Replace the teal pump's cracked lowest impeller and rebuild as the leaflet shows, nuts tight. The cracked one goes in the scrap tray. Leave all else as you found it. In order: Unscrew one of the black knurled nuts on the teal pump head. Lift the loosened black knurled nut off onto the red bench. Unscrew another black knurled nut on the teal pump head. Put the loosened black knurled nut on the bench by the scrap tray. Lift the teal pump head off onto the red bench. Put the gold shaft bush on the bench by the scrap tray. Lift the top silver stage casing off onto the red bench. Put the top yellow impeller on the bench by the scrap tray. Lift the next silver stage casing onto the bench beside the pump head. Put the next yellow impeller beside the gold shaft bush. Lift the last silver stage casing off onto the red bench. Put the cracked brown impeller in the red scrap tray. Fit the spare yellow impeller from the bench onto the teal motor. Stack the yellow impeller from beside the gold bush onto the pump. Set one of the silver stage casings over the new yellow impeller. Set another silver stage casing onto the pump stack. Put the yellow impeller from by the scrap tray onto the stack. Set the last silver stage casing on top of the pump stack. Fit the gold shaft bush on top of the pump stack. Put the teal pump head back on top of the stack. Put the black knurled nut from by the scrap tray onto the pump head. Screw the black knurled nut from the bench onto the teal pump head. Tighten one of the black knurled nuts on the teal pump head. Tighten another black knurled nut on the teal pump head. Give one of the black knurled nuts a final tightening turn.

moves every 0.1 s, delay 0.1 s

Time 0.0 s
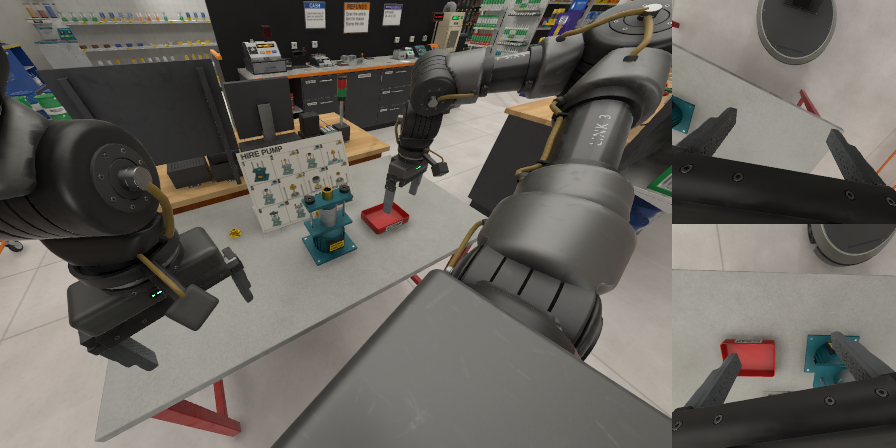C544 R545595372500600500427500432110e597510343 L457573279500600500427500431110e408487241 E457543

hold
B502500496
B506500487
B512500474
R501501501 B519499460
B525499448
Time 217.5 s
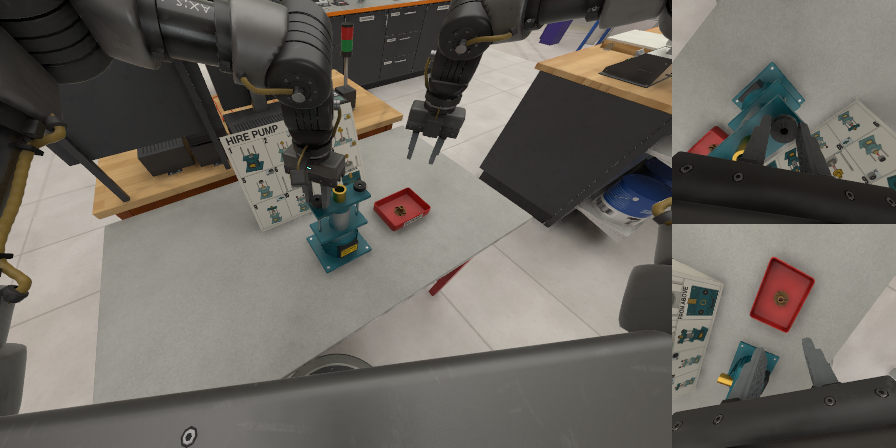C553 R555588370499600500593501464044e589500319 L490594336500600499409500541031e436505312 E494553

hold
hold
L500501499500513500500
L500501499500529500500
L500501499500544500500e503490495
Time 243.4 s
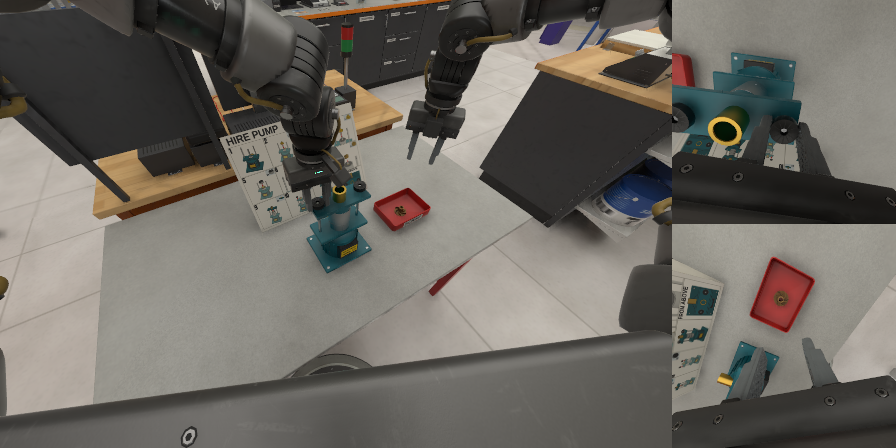C553 R555589370499600500593501464044e589500319 L490596336500600500408500461031e446491302 E494553

hold
L500500499500499500515
L500500499500499500510
hold
hold
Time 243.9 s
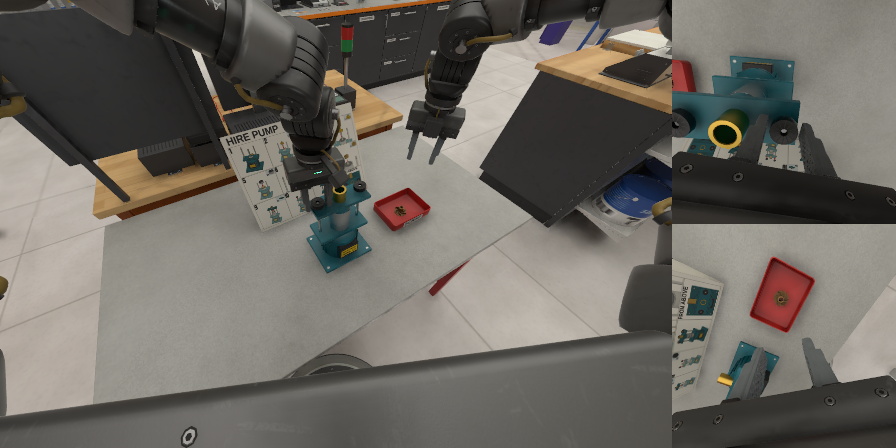C553 R555589370499600500593501464044e589500319 L490596336500600499407500464044e446491302 E494553

hold
L500499501500489500500
L500499500500475500500
L499500500500459500500
L500500500500448500500
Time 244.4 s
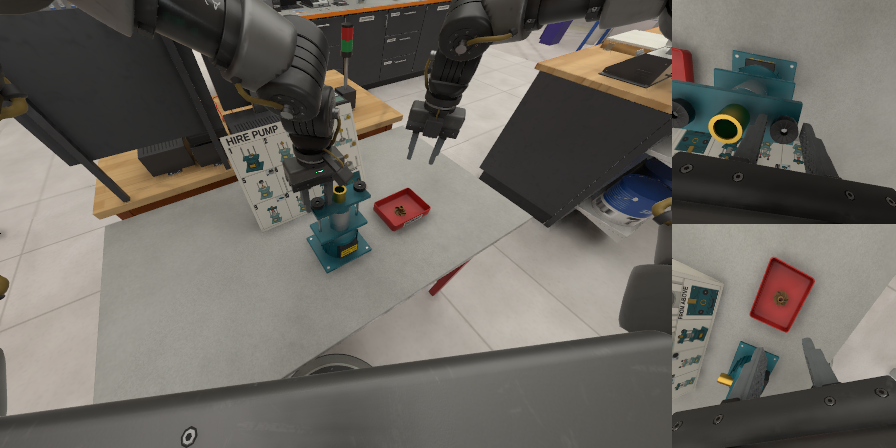C553 R555589370499600500593501464044e589500319 L490596336500600499414500449041e445492303 E494553

L500500500500443500500
L500500500500441500500
L500500500500440500500e492510507
L500500500501440500500
L500500500501441500500
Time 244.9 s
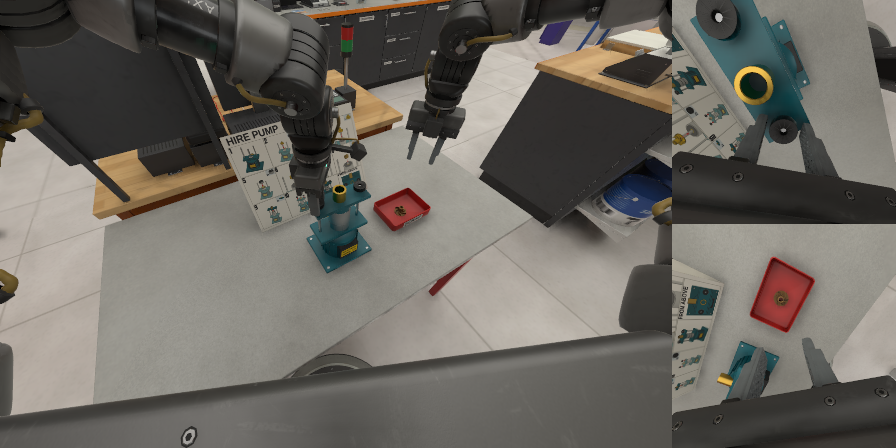C553 R555589370499600500593501464044e589500319 L490596336500600499494499400041e440497307 E494553

L500500500500440500500
L500500500500440500500
L500500500500441500500e495510506
L500500500500441500500
L500500500500441500500
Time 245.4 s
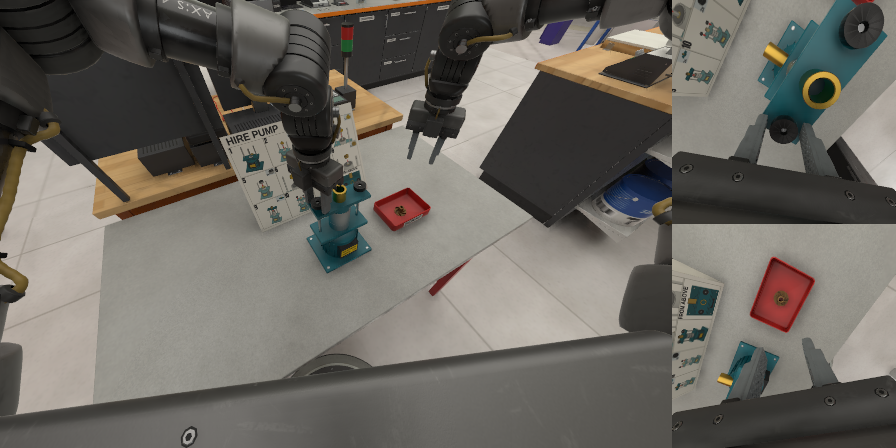C553 R555589370499600500593501464044e589500319 L490596336500600500583500444041e437503311 E494553

L500500499500441500500
L500500499500441500500e497510505
L500500500500440500500e498505502
L500500500500441500500e500500500
L500500499500440500500
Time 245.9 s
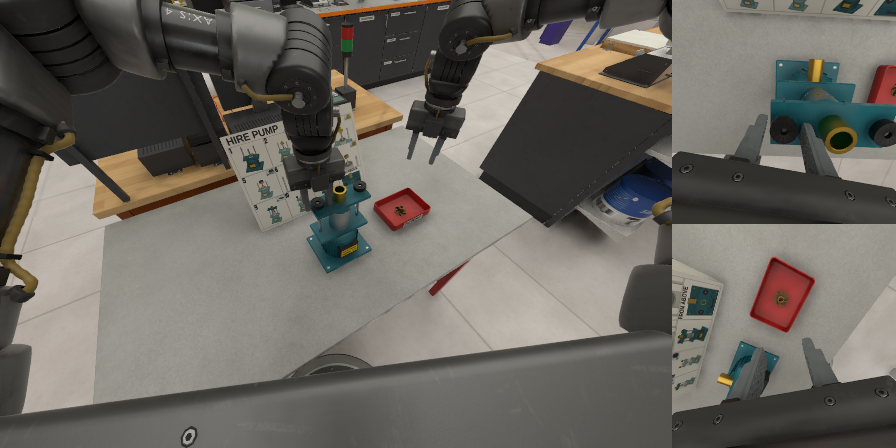C553 R555589370499600500593501464044e589500319 L490596336500600500590500543041e435508313 E494553

L500500499500441500500e501498499
L500500500500440500500
L499499500500441500500e501495498
L500500499500440499500
L500500500500440500500e501497499
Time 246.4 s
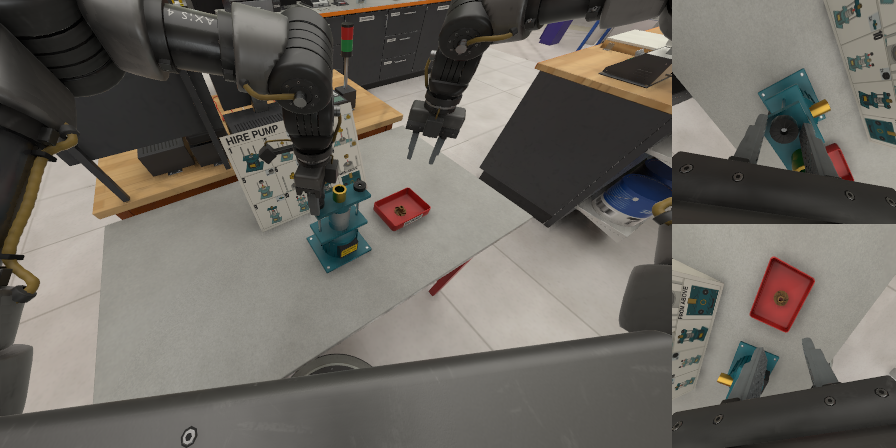C553 R555589370499600500593501464044e589500319 L490596336499600500509500600041e435508313 E494553

L500501500499440500500e501501500
L500499500500441500500
L500500499500448500500e499501500
L500500500500458500500e500496498
L499500500500474500500
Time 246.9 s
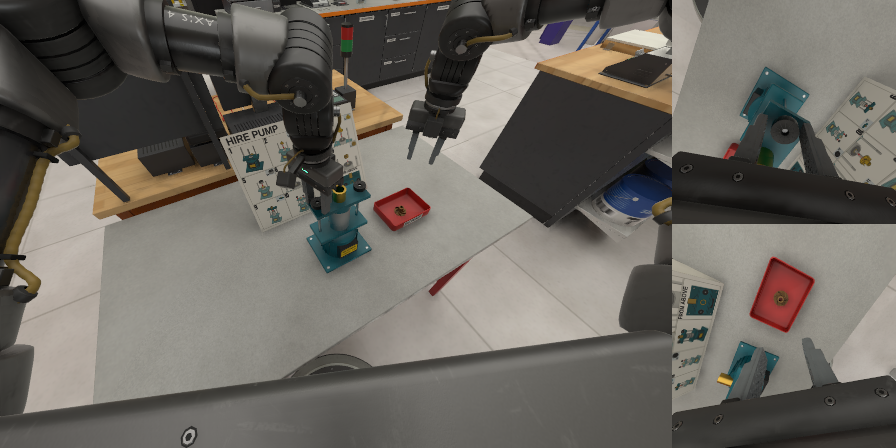C553 R555589370499600500593501464044e589500319 L490596336500600500420500560041e435509314 E494553

hold
hold
L500500500500500500479
hold
hold
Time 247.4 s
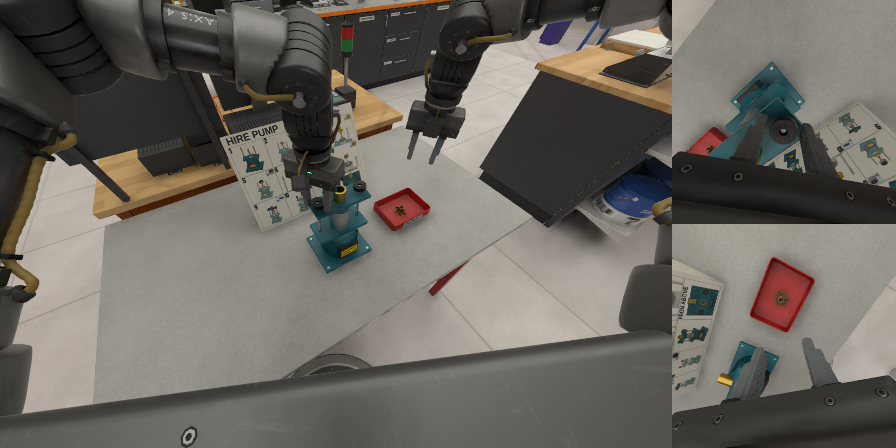C553 R555589370499600500593501464044e589500319 L490596336500600500408500540041e435508313 E494553

hold
hold
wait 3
L500499500500514500500
L500499500500529500500
L500499500500544500500
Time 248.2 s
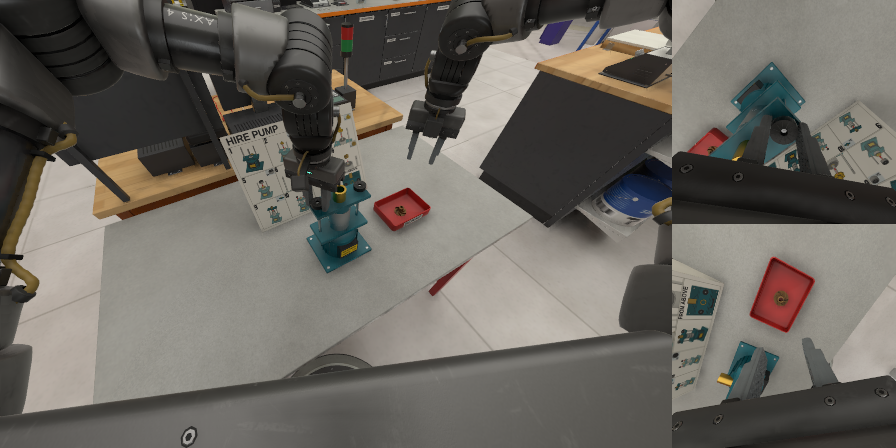C553 R555589370499600500593501464044e589500319 L490596336500600500411500545031e436508313 E494553

L500499500500552500500e504488494
L500499500500557500500
L500499500500559500500
L500499500500559500500e506487492
L500499500500558500500
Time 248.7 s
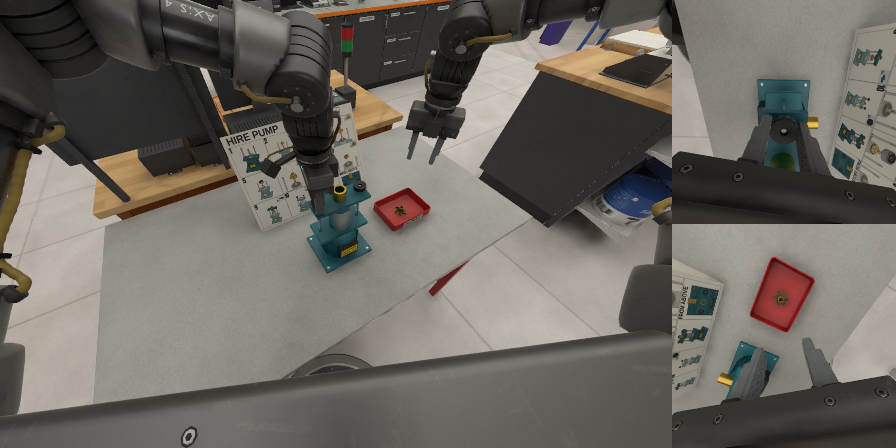C553 R555589370499600500593501464044e589500319 L490596336500600500480500598031e437503311 E494553

L500500500500558500500
L500500500500559500500e507488492
L500500500500559500500
L500500499500557500500
L500500499500549500500
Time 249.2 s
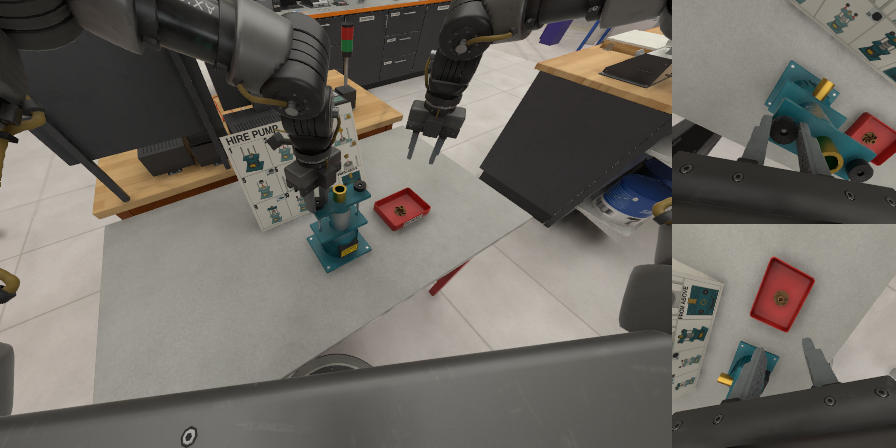C553 R555588370499600500593501464044e589500319 L490596337500600500573500568031e441497307 E494553

L500499499501540500500
L500499499501531500500e507492494
L500499499500527500500
L500499499500525500500
L500499499500525500500
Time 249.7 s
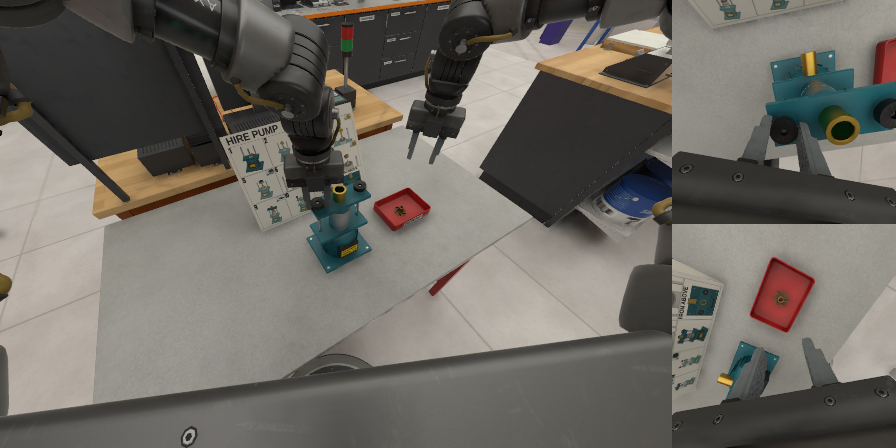C553 R555588370499600500593501464044e589500319 L490596336500600500600500507031e444493304 E494553

L500499499500525500500e499500501
L500499499500525500500
L500499499500525500500
L500499499500525500500
L500499499500525500500e500500499
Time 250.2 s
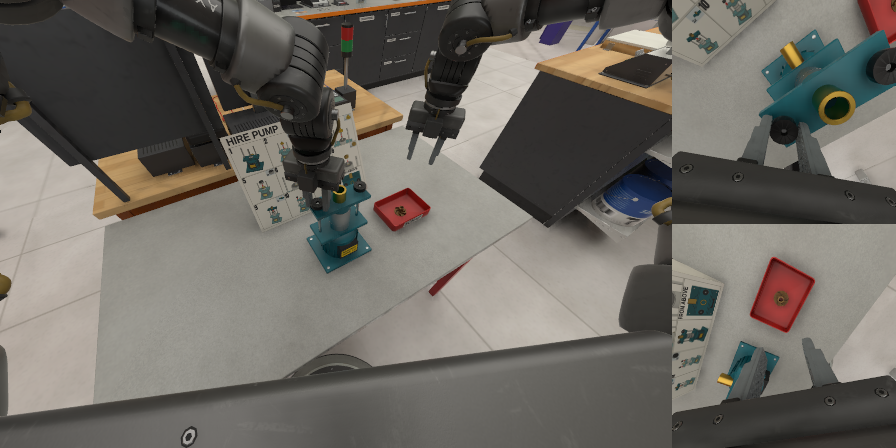C553 R555589370499600500593501464044e589500319 L490596336500600500593500464031e444493303 E494553

L500499499500525500500e497503502
L500499499500525500500
L500499500500525500500
L500500500500525500500e501499499
L500500500500525500500e497503502
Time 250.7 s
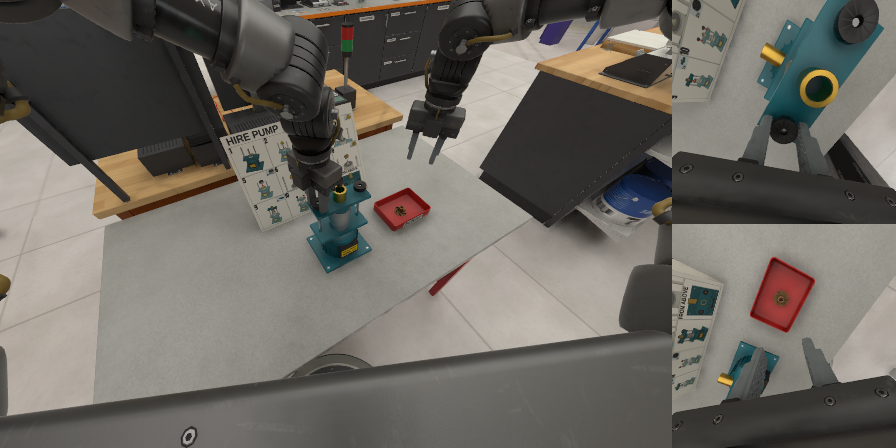C553 R555589370499600500593501464044e589500319 L490596336500600500569500428030e444493303 E494553

L500500500500525500500
L500500500500526500500
L500500500500525500500
L500500500500525500500e499500500
L500500500501526500500e497502502
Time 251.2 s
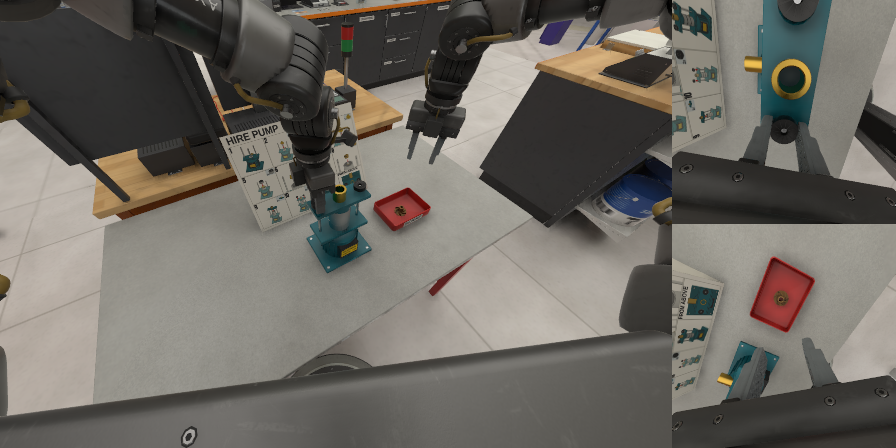C553 R555588370499600500593501464044e589500319 L490596336500600500533500406029e444493303 E494553

L500500500500525500500
L500500500500520500500
L500500500500514500500
L500500500500510500500
L500500500500510500500
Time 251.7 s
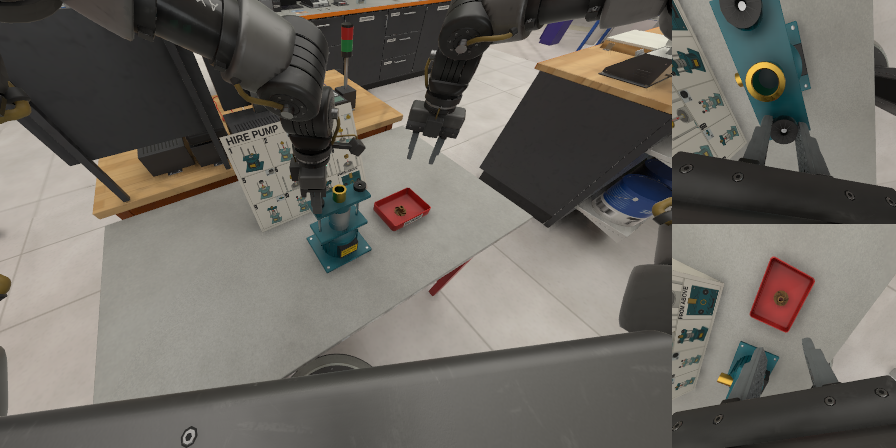C553 R555588370499600500593501464044e589500319 L490596337500600500499500400029e444493304 E494553

L500500500500510500500
L500500500500510500500e498502502
L500500500500510500500
L500500500500498500500e501499499
Le503497497
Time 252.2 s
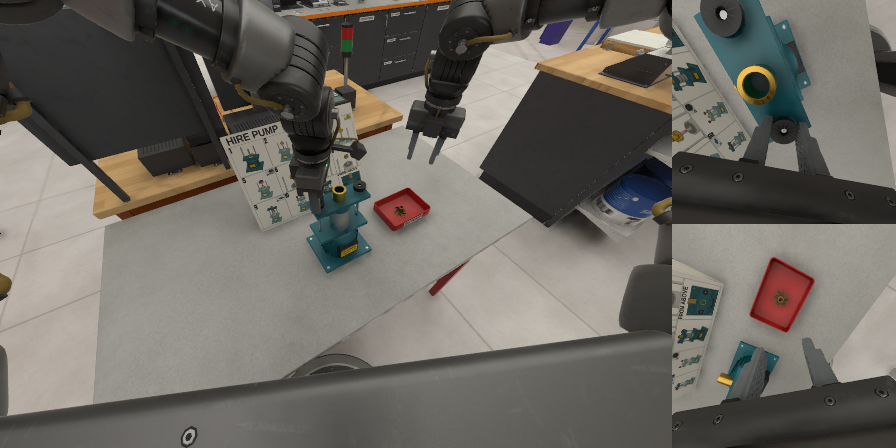C553 R555589370499600500593501464044e589500319 L490596336500600500486500401029e444493304 E494553

hold
hold
hold
L500500500500498500515
hold
hold
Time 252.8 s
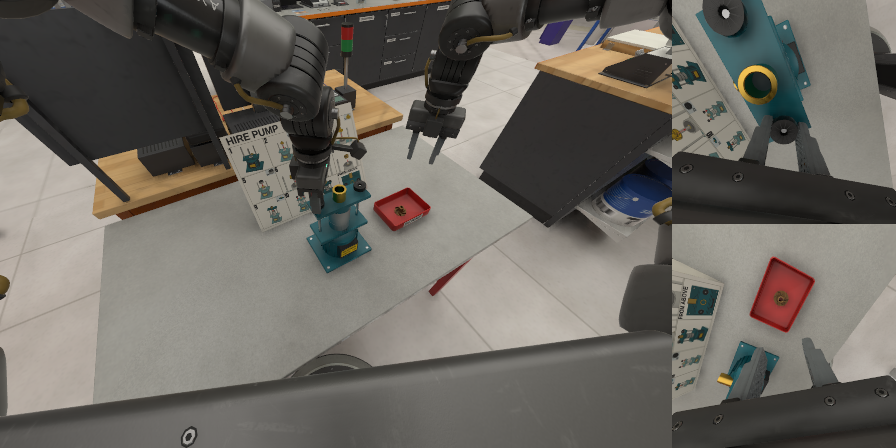C553 R555588370499600500593501464044e589500319 L490596336500600500489500401029e445492303 E494553

hold
L500497500
L500490500
R499497499 L498482499500494500500
R497490498e501499499 L494476495500479500500
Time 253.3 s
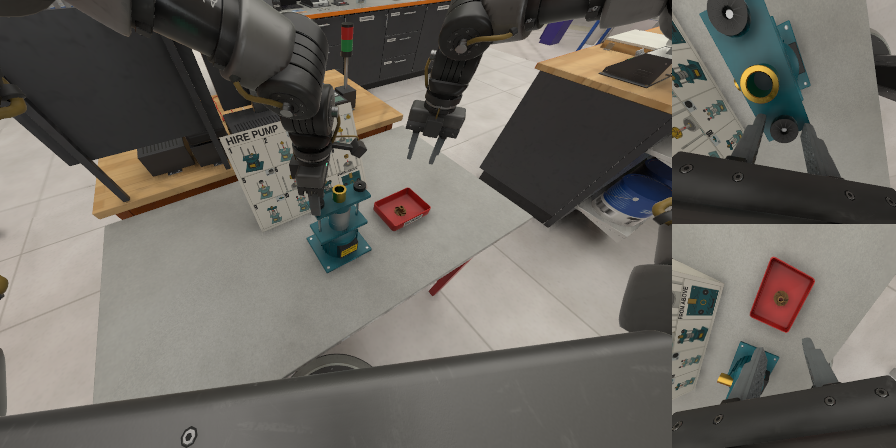C553 R555588370499600500593501464044e589500319 L490595336500600500490500400044e445491302 E494553

R489484495e499498499 L488476492500462500536
R475481488 L482480488500450500500
R462483482 L479487486500445500500
R452487478 L479493485499442500500
R449494476 L480495487499442500500e475501499
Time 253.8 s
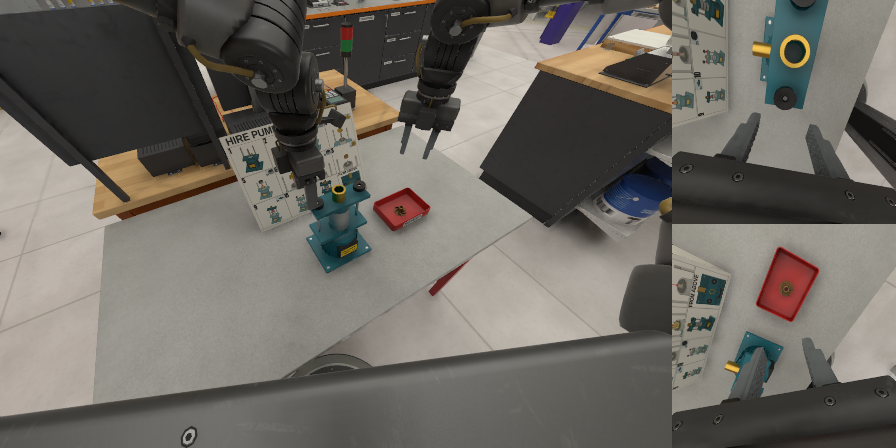C553 R546582366499600500593501464044e586497318 L483585332500600500553500415064e434487300 E494553

R448500475 L481496488499442500500e476501498
R451506476 L482497488500442501500e476501498
R455513478 L482498487500442501500e477503499
R463520482 L481498487500442500500e477503498
R476527489 L481499487500442500500e477504498
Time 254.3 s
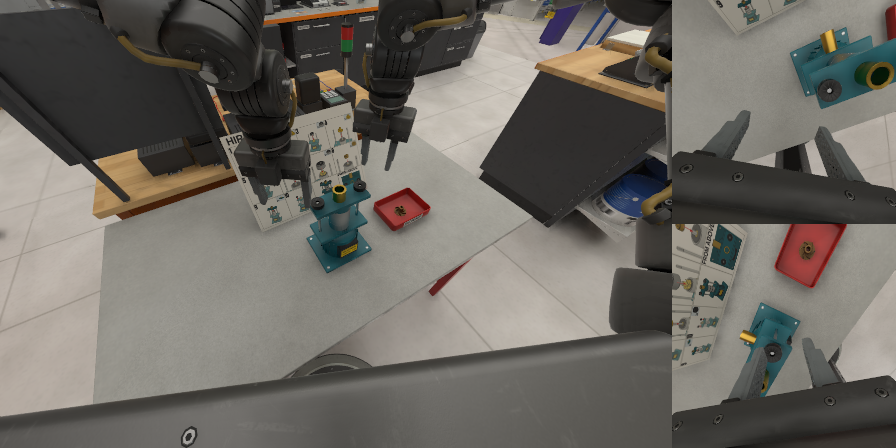C553 R522582354500600500593500464044e573496321 L474583326500600500600500500080e421488299 E494553

R489528495 L482499488499442500500e478504497
R498524498 L483499488499442500500e479504496
R501517500 L482499487500441500500e478503495
R500509500 L480499485500443500500e478502494
R499504499500500500475 L478500484499443500500e477502493
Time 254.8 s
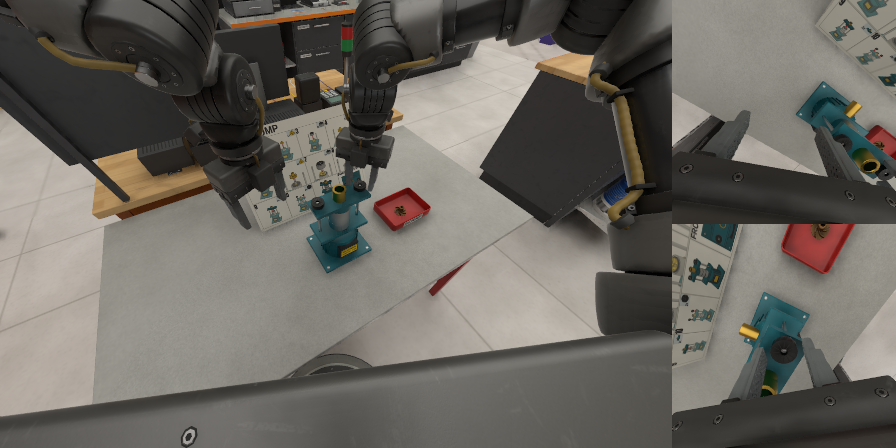C553 R515594351499600500593500464044e568503325 L465582319500600500553500585080e409490297 E494553

L477500485499446500500e477503491
L479500486500452500500e479502491
L484500489500465500500e483501492
L489501493499479500500
L495501496499491500500
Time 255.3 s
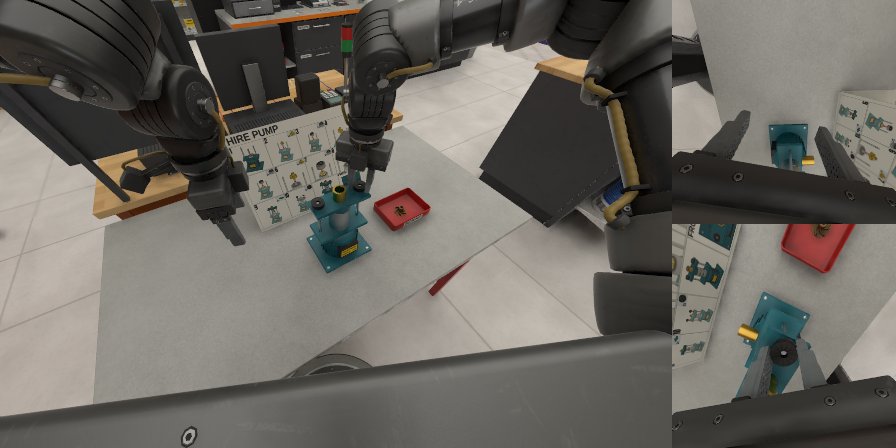C553 R515596351500600500593500464030e568504326 L454582312500600501470499595080e398491293 E494553

hold
hold
hold
hold
R500500500500510500500
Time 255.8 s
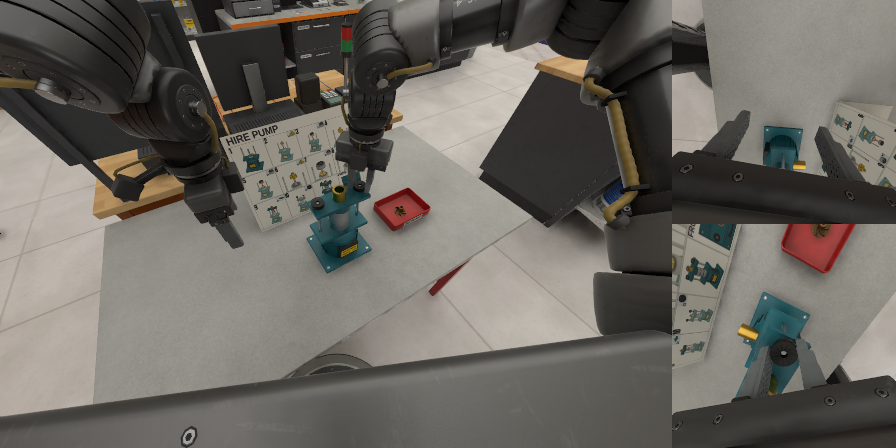C553 R515596351500600500593500464030e568504326 L453582311500600500462500593080e397491293 E494553

R500500500500519500500
R500500500500524500500
R500500500500522500500 L500500500
R500500500500516500500
R500500500500511500500
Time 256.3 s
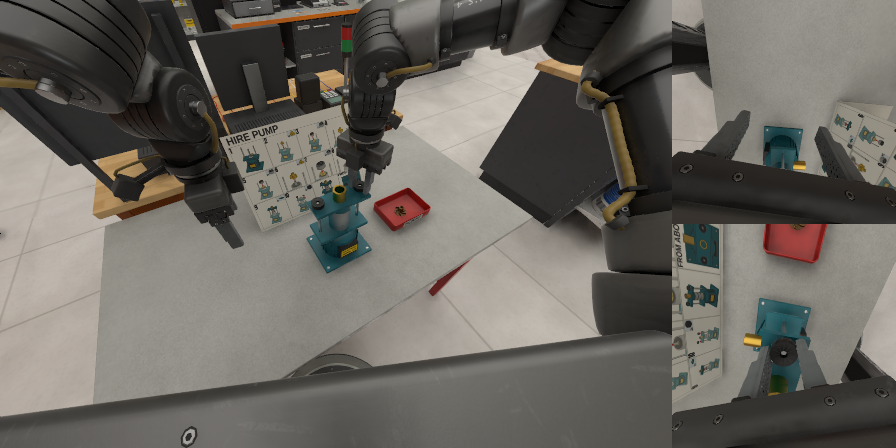C553 R515596351500600500579500439030e569506326 L453582311500600500462500593080e397491293 E494553

R500500500500509500500
R500500500500509500500
R500500500500509500500
R500500500500508500500
R500500500500508500500e501499499
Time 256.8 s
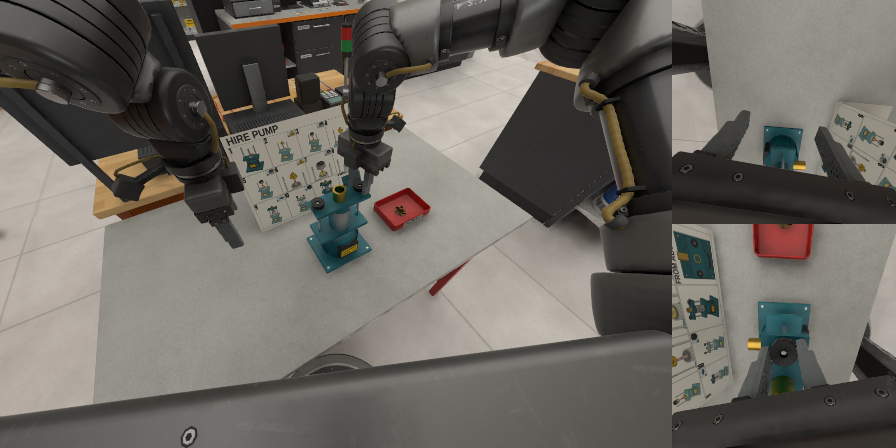C553 R515596351500600500571500429030e569507327 L453582311500600500462500593080e397491293 E494553

R500500500500509500500
R500500500500499500500
hold
hold
hold
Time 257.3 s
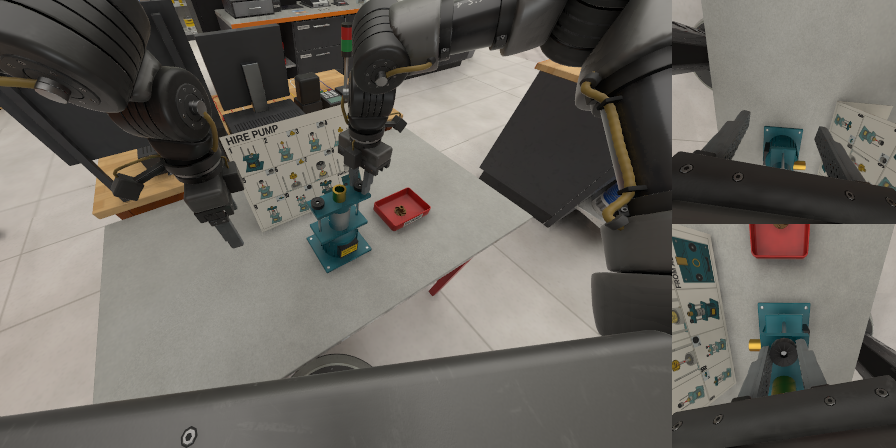C553 R515595351500600500569500428030e569506327 L453582311500600500462500593080e397491292 E494553

hold
R500500500500499500515
R500500500500500500514
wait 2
R500498500
R500492499
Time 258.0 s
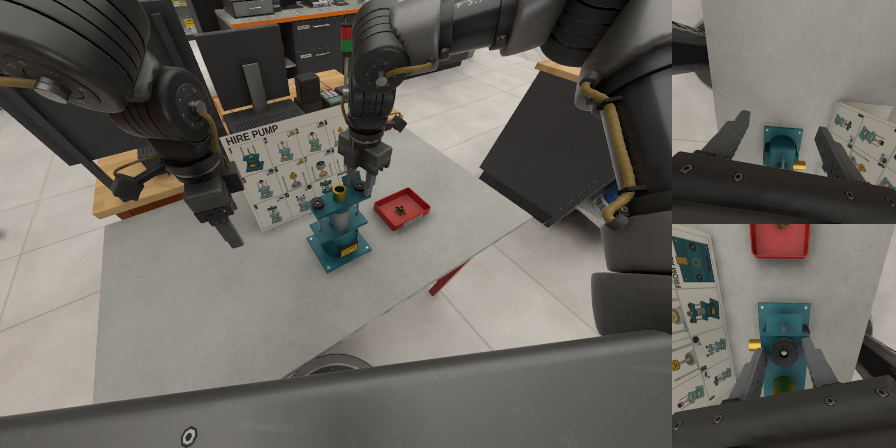C553 R515595351500600500569500428044e569506327 L453582311500600500462500593080e397491292 E494553

R501484500500500500536
R507477503500501500500
R515474507500503500500
R529478513500505500500
R541484519500507500500
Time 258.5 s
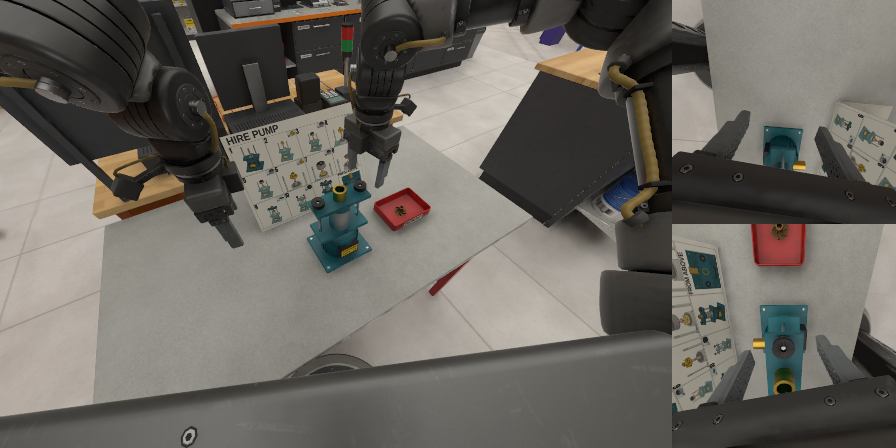C553 R519586353500600500567500426080e572502324 L453582311500600500462500593080e397491293 E494553

R549490524500509500500
R551494525500509500500
R549497523500509499500
R544499520500508499500
R536499517500506499500
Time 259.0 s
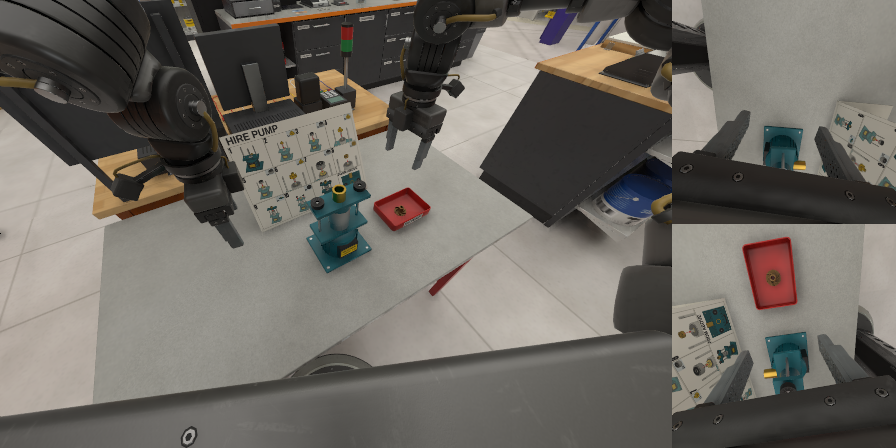C553 R543582364500600500555500417080e585501321 L453582311500600500462500593080e397491292 E494553

R530500514500504500500e511500497
R521500510501503500500
R514501507
hold
R502500501
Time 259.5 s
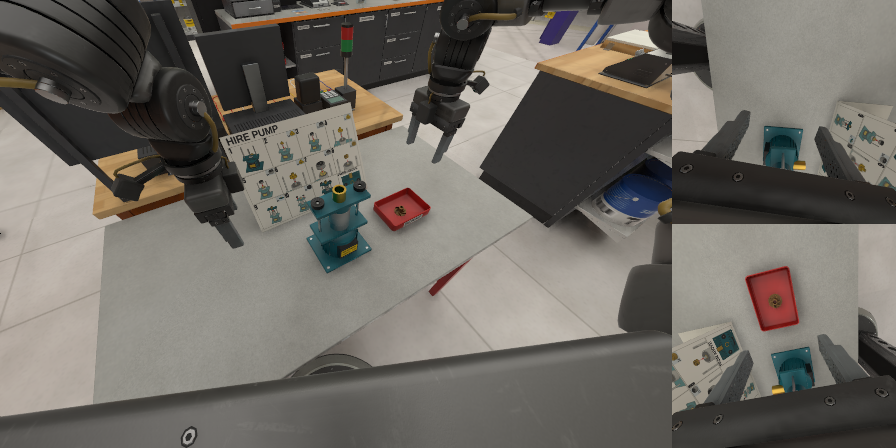C553 R555582370500600500550500414080e591502320 L453582311500600500462500593080e397491293 E494553

hold
hold
hold
hold
hold
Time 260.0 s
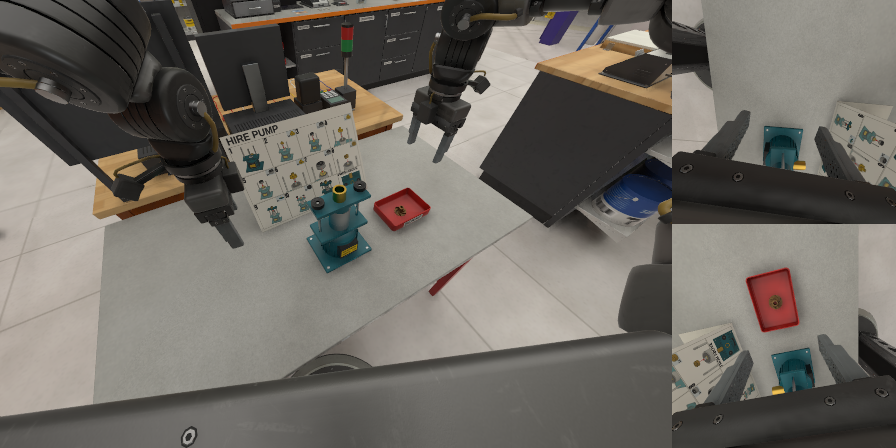C553 R555582370500600500550500414080e591502320 L453582311500600500462500593080e397491293 E494553

hold
hold
hold
hold
hold
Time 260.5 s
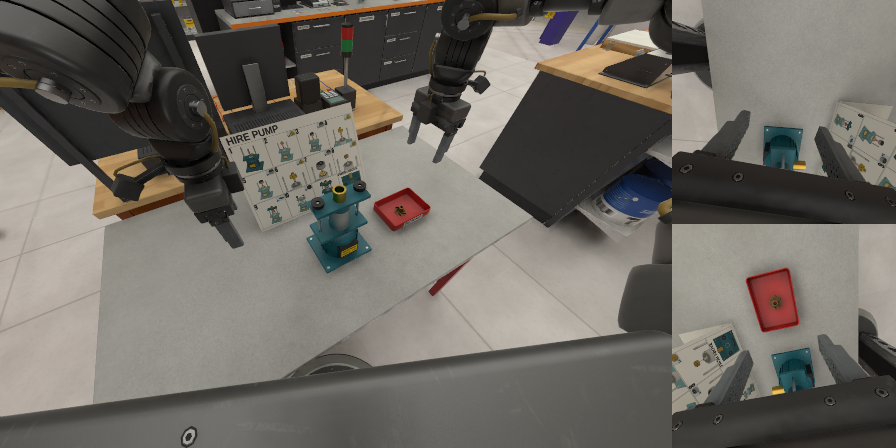C553 R555582370500600500550500414080e591502320 L453582311500600500462500593080e397491293 E494553

done
